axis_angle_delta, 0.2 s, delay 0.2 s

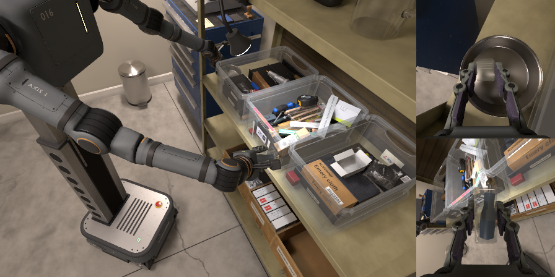R 687 44 261, 28 81 -52, 38 -59 -71, 34. L 323 765 57, 22 59 -78, 93 -36 -1, 31. Camera 713 -482 907, -25 62 -75, 93 36 -1

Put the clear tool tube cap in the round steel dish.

right position: -0.1 0.0 0.0; rotation: 0.94 0.11 0.32 0.2; gripper: 0.0
left position: 0.2 0.0 -1.2; rotation: 0.47 0.07 -0.88 1.7; gripper: 4.6
